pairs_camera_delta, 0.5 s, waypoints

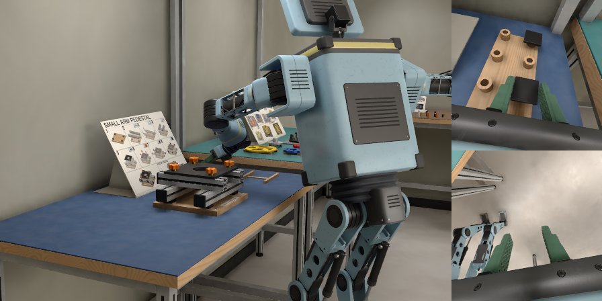R 657 -108 2453, 0 99 17, 82 -10 57, 48. L -81 51 2502, -71 49 51, 51 -14 85, 39. Base. Camera 525, 1 -98 -17

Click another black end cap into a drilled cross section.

L: position x=+0 y=-19 z=-4 rotation rx=+0.0 ry=-0.2 rz=+0.0 grip=-10 | base forward=+0 left=+0 turn_left=+0.0
